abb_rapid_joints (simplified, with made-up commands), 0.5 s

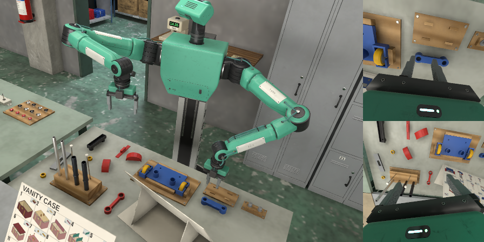R joints 115 52 -106 120 -75 85 -120, 485 -221 423, 0 0 -100, -10 99 0, 110. L joints 79 51 -114 112 70 -64 55, 479 251 112, 0 0 -100, 22 98 0, 40. Torso joints 710. Base. Camera 1537 269 1141, -82 -16 -55, -26 96 10
T_ROB_R: MoveAbsJ [115.0,51.5,-106.4,120.1,-74.9,85.2,-120.0], v10, fine, tool0;
T_ROB_R: g_MoveTo 110.0;
T_ROB_L: MoveAbsJ [79.2,50.7,-113.5,112.0,69.7,-63.6,54.8], v10, fine, tool0;
T_ROB_L: g_MoveTo 40.1;
Set_torso [710.3];
Set_base [0.0,0.0,0.0];

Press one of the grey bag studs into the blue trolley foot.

T_ROB_L: MoveAbsJ [78.0,64.0,-115.6,108.6,70.8,-57.9,38.7], v300, fine, tool0;
